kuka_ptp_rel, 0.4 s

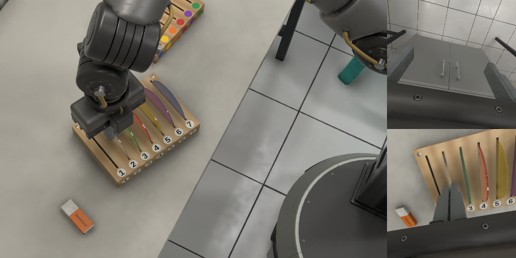R joints -3 120 -19 111 -59 21 46, 331 -609 908, 0 0 -100, -91 41 0, 1. L joints 130 -7 -110 72 -80 45 165, 524 -8 1071, 0 0 -100, 0 100 0, 110. Torso joints 625. Camera 731 -329 1895, -43 -14 -89, -44 89 7

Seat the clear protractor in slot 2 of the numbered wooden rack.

R: PTP_REL {A1 0.15, A2 -0.12, A3 -0.09, A4 0.13, A5 0.07, A6 -0.21, A7 0.21}
R: GRIP(13.7)
L: PTP_REL {A1 -0.02, A2 -0.07, A3 -0.07, A4 -0.12, A5 0.00, A6 0.05, A7 -0.08}
